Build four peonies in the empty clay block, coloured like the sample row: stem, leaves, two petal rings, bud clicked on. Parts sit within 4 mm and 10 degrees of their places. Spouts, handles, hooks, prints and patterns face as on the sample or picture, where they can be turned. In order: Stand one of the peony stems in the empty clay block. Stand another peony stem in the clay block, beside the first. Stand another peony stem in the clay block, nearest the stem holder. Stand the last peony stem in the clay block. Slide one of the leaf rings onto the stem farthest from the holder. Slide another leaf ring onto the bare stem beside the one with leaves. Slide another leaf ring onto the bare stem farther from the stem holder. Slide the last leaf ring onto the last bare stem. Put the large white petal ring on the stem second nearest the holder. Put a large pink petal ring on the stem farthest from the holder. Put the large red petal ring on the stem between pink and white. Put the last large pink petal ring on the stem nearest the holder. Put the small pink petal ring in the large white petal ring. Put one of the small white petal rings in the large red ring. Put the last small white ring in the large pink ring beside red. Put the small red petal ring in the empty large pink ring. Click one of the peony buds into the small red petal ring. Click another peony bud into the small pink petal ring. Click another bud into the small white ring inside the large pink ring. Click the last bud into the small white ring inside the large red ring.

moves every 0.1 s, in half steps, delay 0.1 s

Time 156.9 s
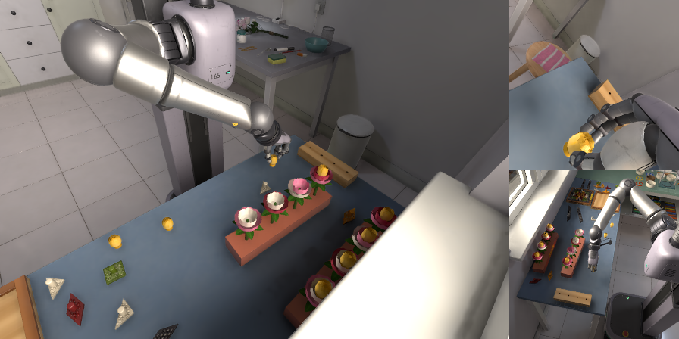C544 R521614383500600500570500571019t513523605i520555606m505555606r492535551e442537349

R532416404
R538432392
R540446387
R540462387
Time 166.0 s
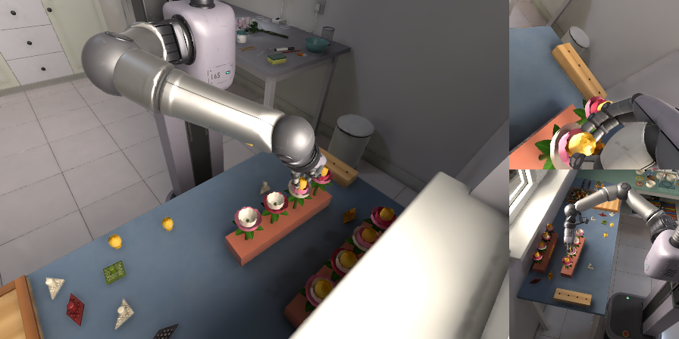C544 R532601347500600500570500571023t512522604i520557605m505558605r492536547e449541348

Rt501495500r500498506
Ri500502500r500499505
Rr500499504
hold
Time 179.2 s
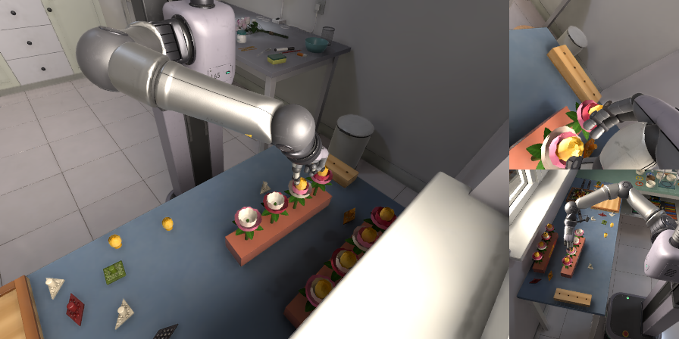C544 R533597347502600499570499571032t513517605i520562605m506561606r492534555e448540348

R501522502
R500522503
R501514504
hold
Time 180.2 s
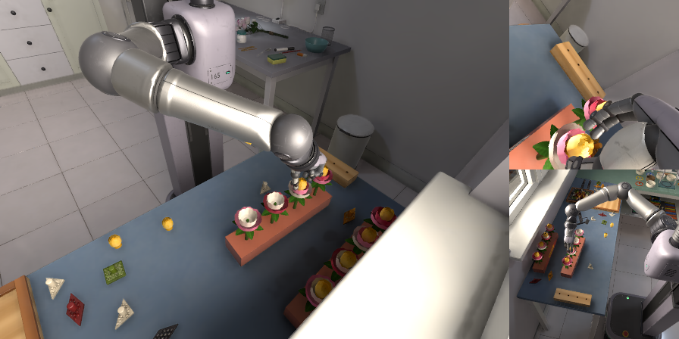C544 R533601347502600499570499571032t513518605i520562605m506561606r492534555e448541348

Rt500507500i500495500m500494500
Rt500505500i500495500m500494500
Rt500501500i500495500m500499500
Ri500494500
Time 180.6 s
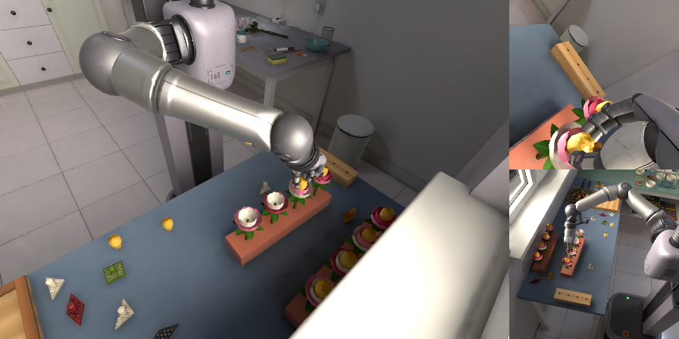C544 R533601347502600499570499571020t513523605i520555606m506555606r492534555e448541348

Rt500506498i500499499m500497498
Rt500511497i500499499m499495498r500500498
Rt500508498m500496499
Rr500500497
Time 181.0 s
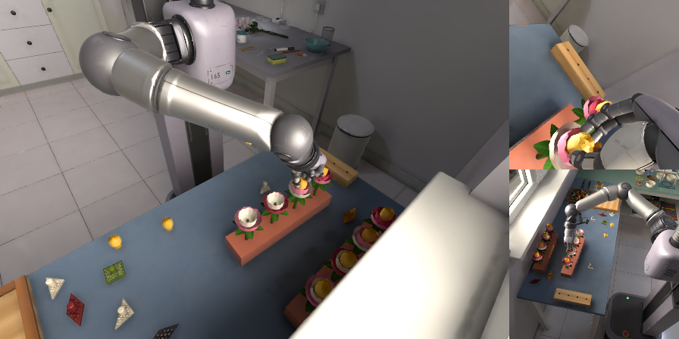C544 R533601347502600499570499571018t513524605i520555605m505555605r492534554e448541348

Rm500496499
Ri499497499r500500498
R500496503t501507498r500501498
R500490503m500495498
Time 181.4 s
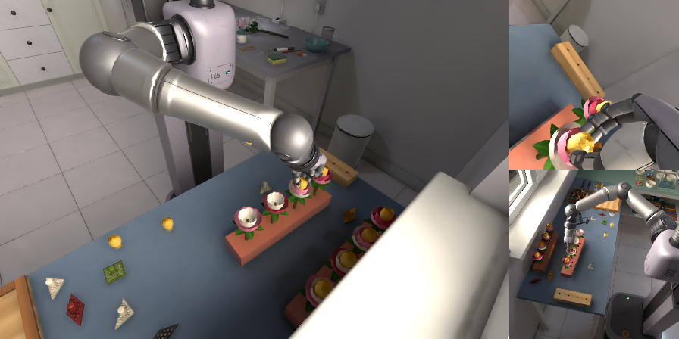C544 R533601347502600499570499571018t513524605i520555605m505555606r492534552e448541348

R500488503
Rr500500499
hold
hold
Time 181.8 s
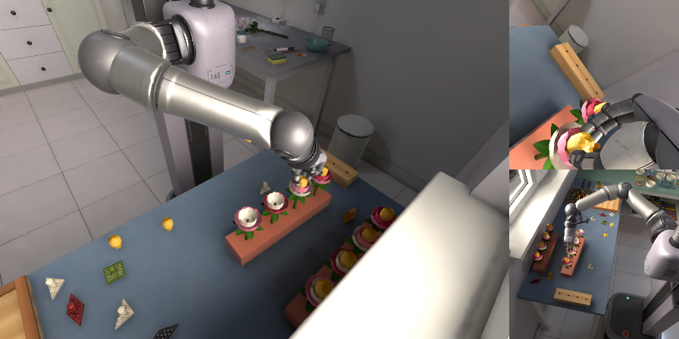C544 R533599347502600499570499571018t513524605i520555605m506554605r492535550e448540348

R501504502500516500500t500506499m500497499
R501510502500528500500t500502500i500499500m500499500
R501508502500528500500t500499500i500501500m500501500
Rt500498500i500503500m500502500
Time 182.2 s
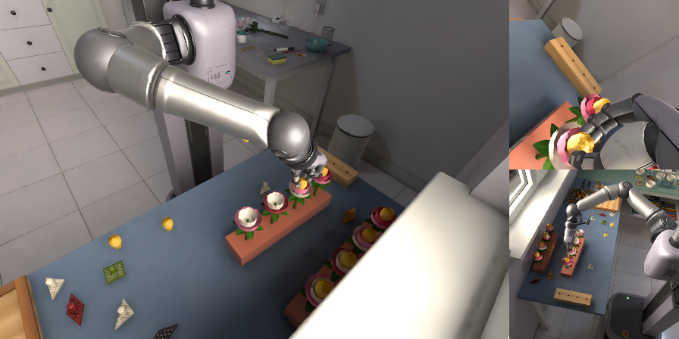C544 R533601346502600499578499563020t513523605i520555605m506555606r492535550e446539348

Rt500497500i500504500m500504500
R500494503t500496500i500505500m500505500
R500478503t500493500i500506500m500507500r500500503
R496462501r500499504
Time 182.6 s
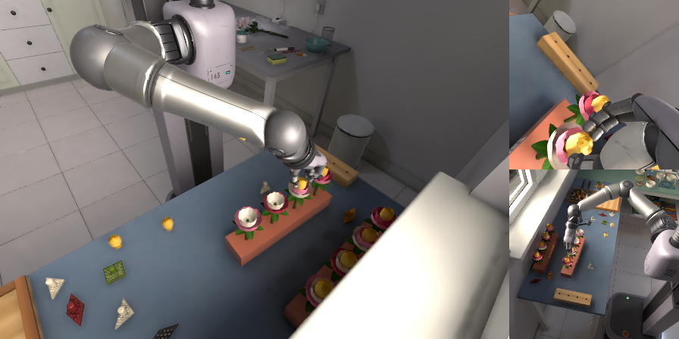C544 R533600347502600499580499560029t513519605i520561605m506560606r492535550e445539348

R479456499r500499504
R455464495r500500503
R421482492500508500500
R393500486500516500500r500500501e390510507
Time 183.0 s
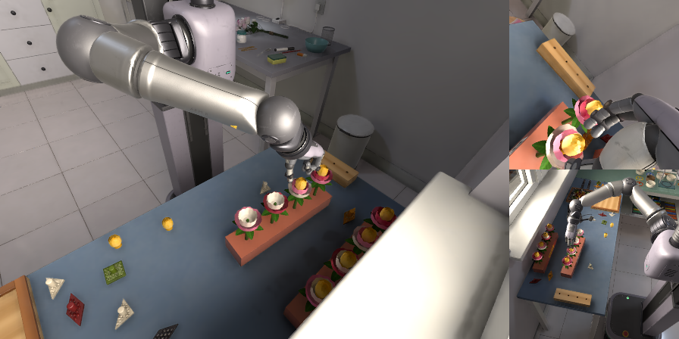C544 R526594345502600498580499560036t513515605i520563605m506563606r492534555e438536349

R376516485501520502500e372524514
R371524484501522502500e373536521
R372528486501520502500e373544531
R375528486501520502500e378556540
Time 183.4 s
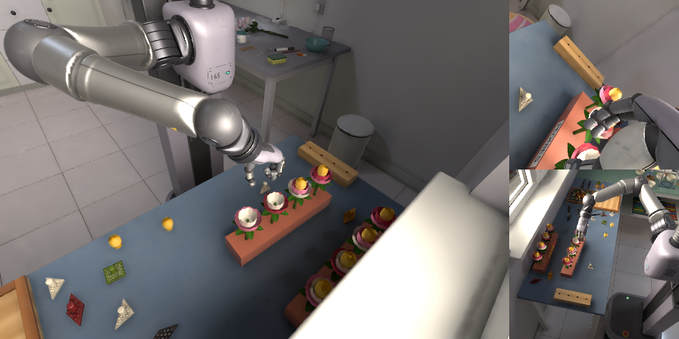C544 R507597343502600499586499550036t513515605i520563605m506563606r492534555e421539351

R374530484501518502500
R374530484501518502500
R374532484503520503500
R374534484503520503500
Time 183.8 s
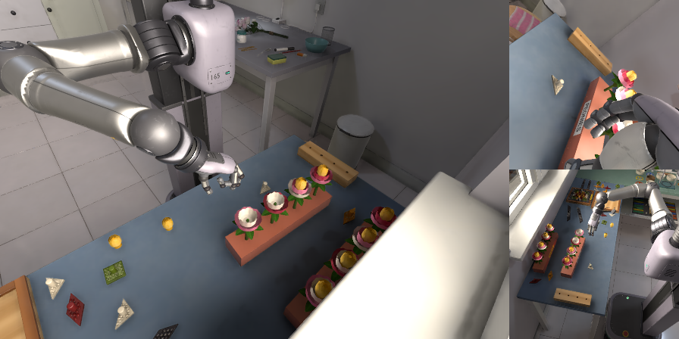C544 R482603339502600499592499539036t513515605i520563605m506563606r492534555e396555362

R375542483503522503500
R381554484501520502500
R398570485500516503500
R419582489
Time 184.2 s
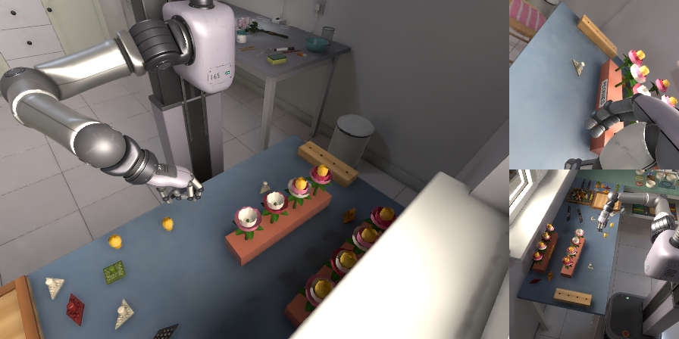C544 R464610337502600500596498528036t513515605i520563605m506563606r492534555e386568373

R448576493
R475562497
R492538499
R500518500
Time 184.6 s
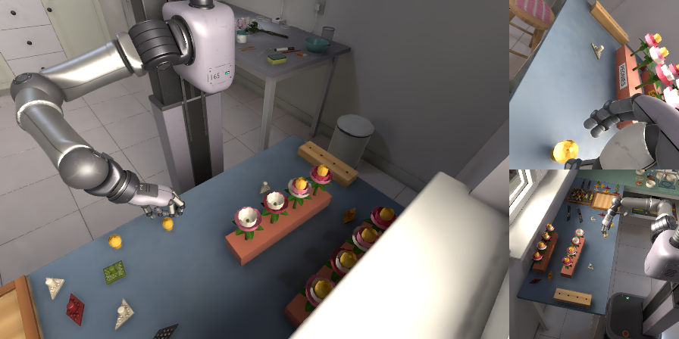C544 R455622336500600500597500526036t513515605i520563605m506564606r492534555e383574380

hold
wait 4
R503498500
R504498499
hold
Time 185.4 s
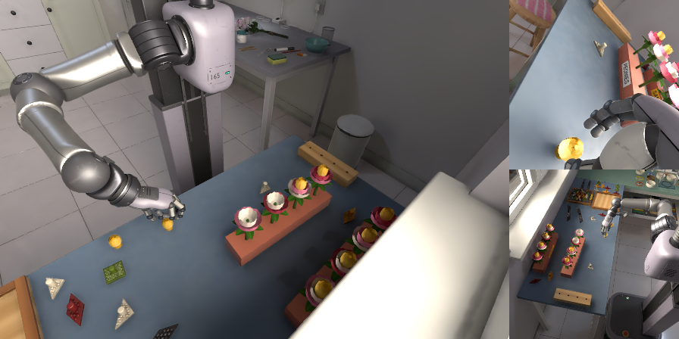C544 R455624335500600500597500526036t513515605i520563605m506564606r492534555e383574380

hold
R501500502
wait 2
R501518502t500506499i500495500m500494499
R501534502
R501532502
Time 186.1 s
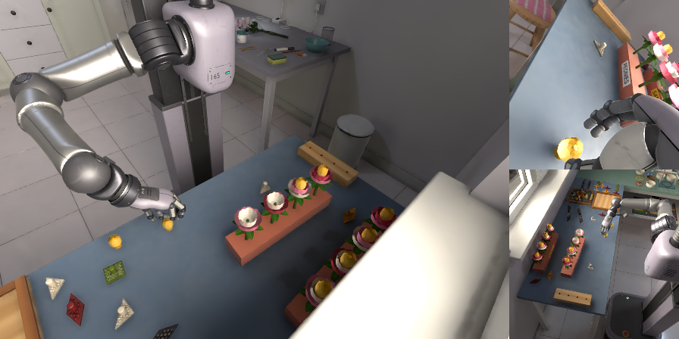C544 R455625335500600500597500526035t513516605i520563605m506563606r492534555e383574380

Rt499503500i500495500m500495500
R501504502t499503500
Ri500495500m500496500
Rt500503500i500495500m500495500
